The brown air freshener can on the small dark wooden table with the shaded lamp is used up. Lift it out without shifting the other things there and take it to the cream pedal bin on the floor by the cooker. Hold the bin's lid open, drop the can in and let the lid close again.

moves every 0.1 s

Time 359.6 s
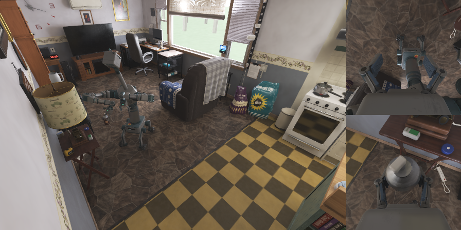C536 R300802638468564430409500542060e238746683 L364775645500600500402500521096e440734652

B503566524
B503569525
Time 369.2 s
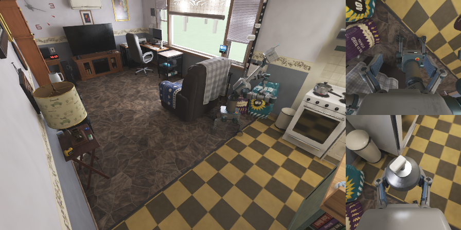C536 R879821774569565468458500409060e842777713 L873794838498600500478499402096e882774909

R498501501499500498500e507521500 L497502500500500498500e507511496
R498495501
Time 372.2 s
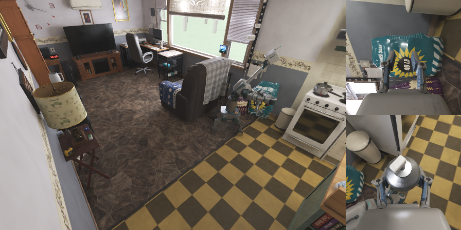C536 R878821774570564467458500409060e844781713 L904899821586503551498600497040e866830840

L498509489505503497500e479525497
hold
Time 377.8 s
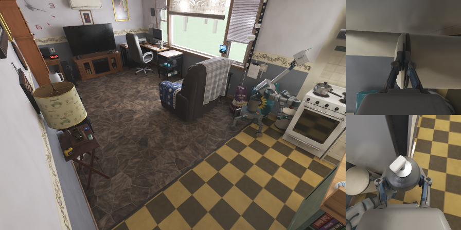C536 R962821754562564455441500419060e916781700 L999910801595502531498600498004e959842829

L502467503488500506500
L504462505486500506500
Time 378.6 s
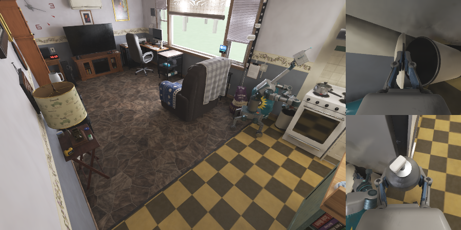C536 R962821754562564455441500419060e916781700 L999877809589539522474585455004e989803850

R505508513500496500500 L514465523485499508500
R510516522500493501500 L515467525485499508500
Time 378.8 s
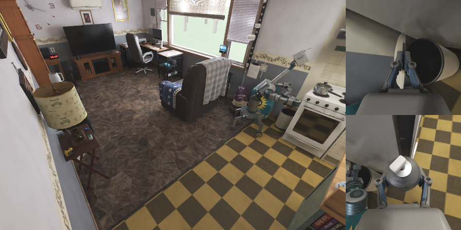C536 R963824757564564457445500417060e917782701 L999869814587547517469578446004e992795861

R515523530500490501500 L517469527485499508500
R517528535500487501500 L518471529485499508500
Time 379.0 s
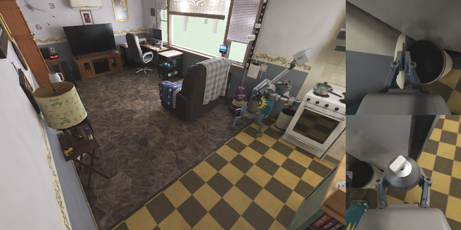C536 R967830764567564462451499413060e921785705 L999863819584554511464569437004e993788873

R518530538501486501500 L518473531485499508500
R519531539501486501500 L519476533485500508500
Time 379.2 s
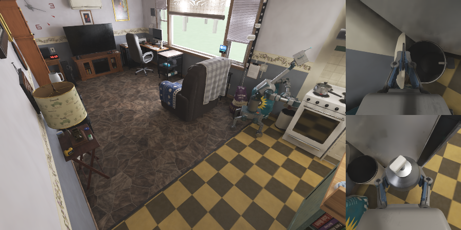C536 R971837772569565469460499408060e926789709 L999857825580560505460559430004e992783886

R519532540500486501500 L520478534485500509500
R519532540500486501500 L520482534486499508500
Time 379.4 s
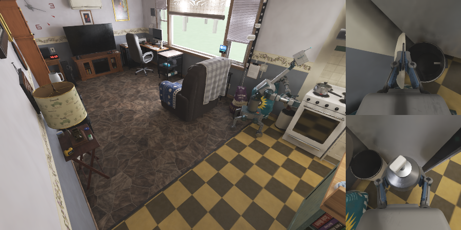C536 R975844780572566476469499405060e930793714 L999852832576565498457548424004e989779901

R519531539501485502500 L519486533487499508500
R519532539501485502500 L517490528489499507500
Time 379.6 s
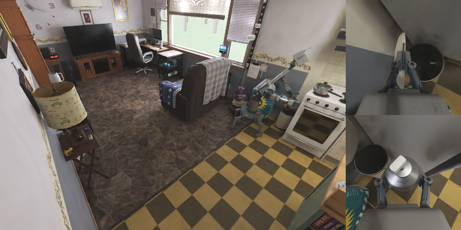C536 R979851788573567484480498402060e933797719 L999848838573568491455538419004e984778913

R519532539501486501500 L514493523492500505500
R519532538501486501500 L509496515495499503500
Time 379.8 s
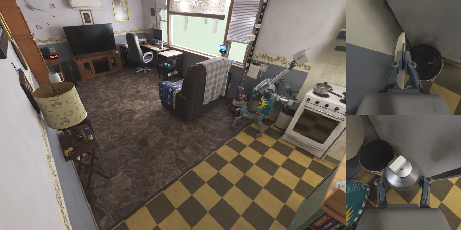C536 R984858797573567491489499401060e935800724 L999847842570570487454532417004e979778920

R518531538501485501500 L503497507
R518531538501485501500
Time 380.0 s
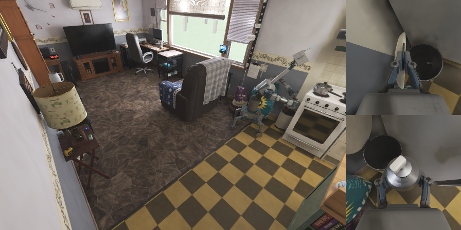C536 R988866805573568499500499400060e937804729 L999846842570570487454531417004e978779922

R518531538501486501500
R520529537501487501500
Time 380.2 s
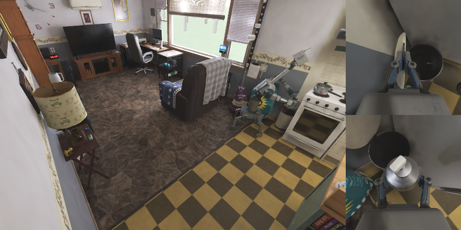C536 R992873813572569506510499401060e939808734 L999846842570570487454531417004e978779922

R525526534501488501500
R532519527501491501500
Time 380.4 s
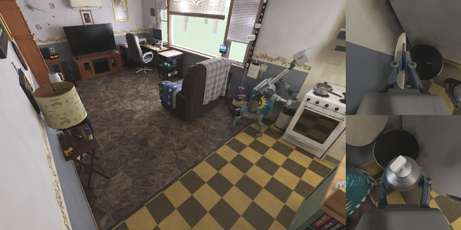C536 R996878819571569511516499401060e941811740 L999846842570570487454531417004e978779922

R540510518501495500500
R544505512
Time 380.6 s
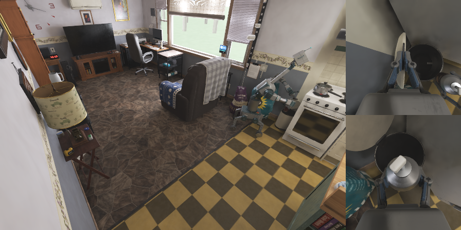C536 R999881824571569514520499402060e942812746 L999846842570570487454531417004e978779922

R546502510
R547502509
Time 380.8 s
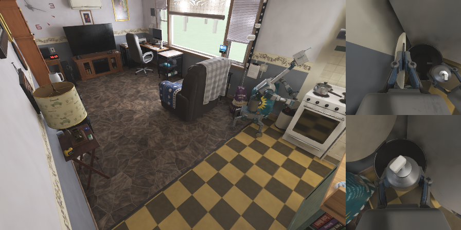C536 R999883826570570515521500402060e943812752 L999846842570570487454531417004e978778922

R547503509500500500500
R538509507
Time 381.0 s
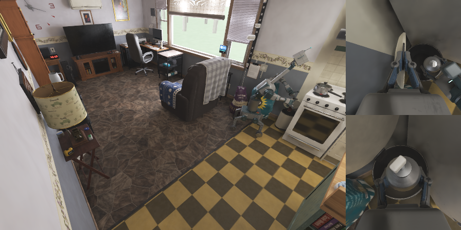C536 R999884828570570514521499402060e944813760 L999846842570570487454531417004e978778922

R524518505
R512527502
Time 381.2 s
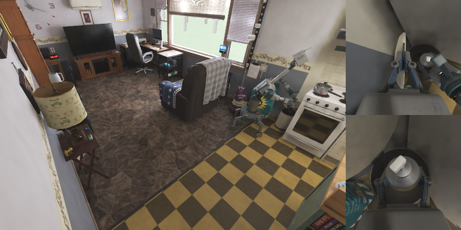C536 R999890829570570514521499402060e944816767 L999846842570570487454531417004e978778922

R504531500501500500500
R500529499
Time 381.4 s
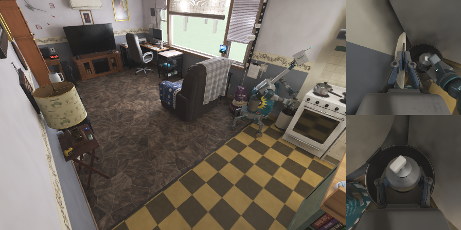C536 R999897830570570515521500402060e942821772 L999846842570570487454531417004e978778922

R498524499
R498516499
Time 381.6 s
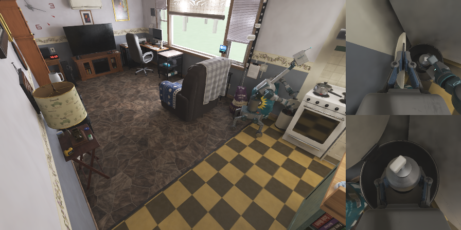C536 R999903830570570515521500402060e940825776 L999846842570570487454531417004e978778922

R498506498
R497499498
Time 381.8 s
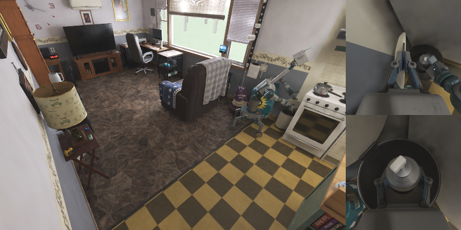C536 R999904829570570515521500402060e938827779 L999846842570570487454531417004e978778922

L499499500
hold
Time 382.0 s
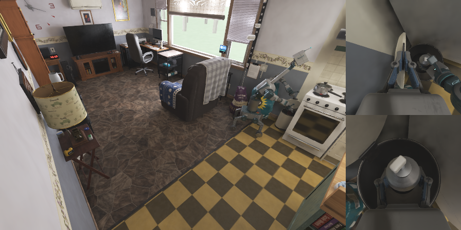C536 R999904829570570515521500402060e939826778 L999846842570570487454531417004e978778922

R498498499500500500530
hold
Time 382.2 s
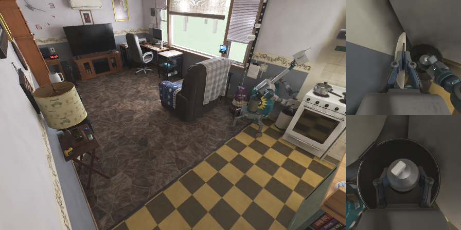C536 R999904829570570515521500402070e938826778 L999846842570570487454531417004e978778922

R497497500
hold
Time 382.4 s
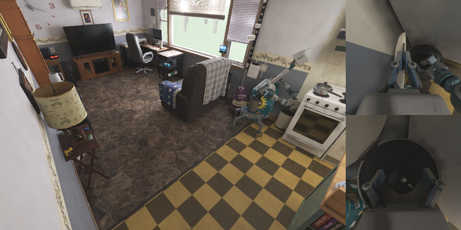C536 R999904829570570515521500402090e938826778 L999846842570570487454531417004e978778922

hold
hold
